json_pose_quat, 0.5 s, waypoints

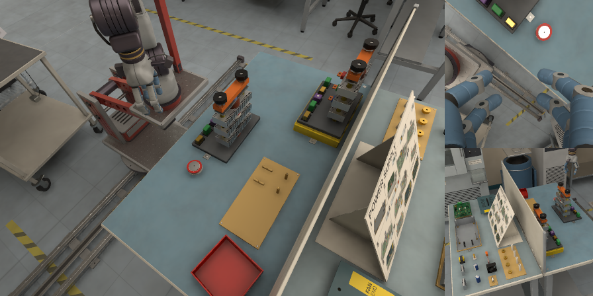R 566 -216 273, -1 0 -100, 68 -74 0, 57, tips 18 -41 147, 18 32 147, -18 32 147, -18 -32 147. Camera 1057 -511 766, -37 44 -82, 83 56 -8
{"arm": {"position": [0.566, -0.216, 0.273], "rotation": [0.001, -0.932, -0.364, 0.002], "gripper": 0.057, "thumb": [0.018, -0.041, 0.147], "index": [0.018, 0.032, 0.147], "middle": [-0.018, 0.032, 0.147], "ring": [-0.018, -0.032, 0.147]}}

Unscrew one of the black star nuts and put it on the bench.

{"arm": {"position": [0.636, -0.154, 0.282], "rotation": [0.002, -0.992, 0.122, -0.001], "gripper": 0.040, "thumb": [0.018, -0.029, 0.146], "index": [0.018, 0.025, 0.146], "middle": [-0.018, 0.025, 0.146], "ring": [-0.018, -0.025, 0.146]}}
